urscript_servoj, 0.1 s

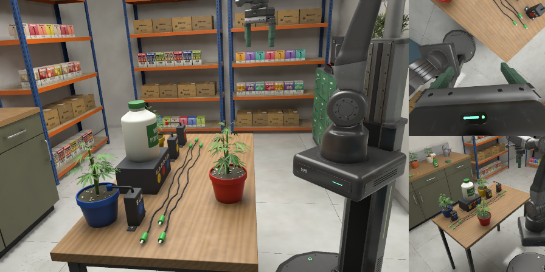R joints 62 1 82 0 97 -62, 151 -316 465, 0 0 -100, 0 -100 0, 110. Torso joints 503. Base. Camera 986 547 513, -52 -79 -32, -82 56 -5
servoj([1.0884, 0.0191, 1.4288, 0.0004, 1.6941, -1.0884])
rq_move(0)
set_torso([0.503])
set_base([0.000, 0.000, 0.0000])

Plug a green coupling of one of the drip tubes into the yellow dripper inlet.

servoj([1.0882, 0.0181, 1.4254, 0.0004, 1.6983, -1.0881])
set_torso([0.496])
